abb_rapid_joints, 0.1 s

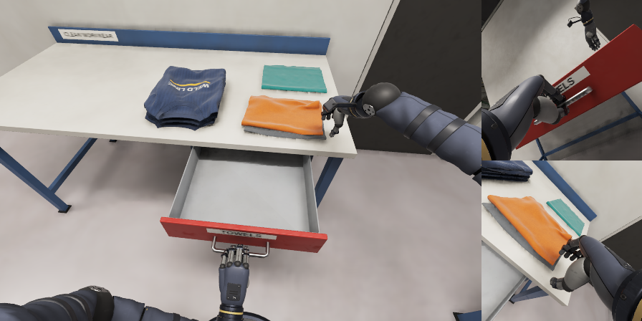R joints 74 42 -77 80 54 -50 35, 707 -219 901, 14 3 -99, 97 18 15, 55, tips 15 12 125, 21 82 125, 4 82 126, -13 82 121, -27 85 110. L joints 17 18 -102 85 -85 -100 114, 356 21 702, 91 -1 -42, -42 1 -91, 0, tips 15 -35 124, 21 -49 125, 5 -50 123, -13 -50 122, -28 -51 110. Torso joints 649. Base. Head 6 49. Camera 129 7 1358, 66 7 -75, 10 -100 0
T_ROB_R: MoveAbsJ [74.3,41.7,-77.4,80.2,53.9,-50.2,35.3], vmax, fine, tool0;
T_ROB_R: g_MoveTo 55.2;
T_ROB_R: Set_thumb [15.0,11.8,124.6];
T_ROB_R: Set_index [21.2,81.7,125.3];
T_ROB_R: Set_middle [3.9,82.3,125.6];
T_ROB_R: Set_ring [-12.9,82.5,121.5];
T_ROB_R: Set_little [-27.2,85.0,109.6];
T_ROB_L: MoveAbsJ [16.7,18.3,-102.4,85.0,-84.9,-99.6,114.2], vmax, fine, tool0;
T_ROB_L: g_MoveTo 0.0;
T_ROB_L: Set_thumb [15.5,-35.0,123.9];
T_ROB_L: Set_index [21.3,-48.8,125.1];
T_ROB_L: Set_middle [4.7,-49.7,123.0];
T_ROB_L: Set_ring [-12.5,-49.6,122.0];
T_ROB_L: Set_little [-28.1,-51.3,109.9];
Set_torso [649.3];
Set_base [0.0,0.0,0.0];
Set_head [5.7,48.7];

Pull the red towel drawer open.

T_ROB_R: MoveAbsJ [74.3,41.8,-77.4,80.3,53.8,-50.3,35.5], vmax, fine, tool0;
T_ROB_R: g_MoveTo 55.5;
T_ROB_R: Set_index [21.1,81.1,125.4];
T_ROB_R: Set_middle [3.9,82.5,125.7];
T_ROB_R: Set_ring [-12.8,81.8,121.5];
T_ROB_R: Set_little [-27.5,84.5,109.7];
T_ROB_L: MoveAbsJ [16.1,18.4,-102.6,85.5,-85.5,-100.1,114.2], vmax, fine, tool0;
T_ROB_L: Set_thumb [18.3,-64.8,110.5];
T_ROB_L: Set_index [18.9,-31.9,116.9];
T_ROB_L: Set_middle [4.8,-46.6,121.3];
T_ROB_L: Set_ring [-11.2,-44.2,119.6];
T_ROB_L: Set_little [-27.1,-48.2,108.8];
Set_head [5.6,48.7];
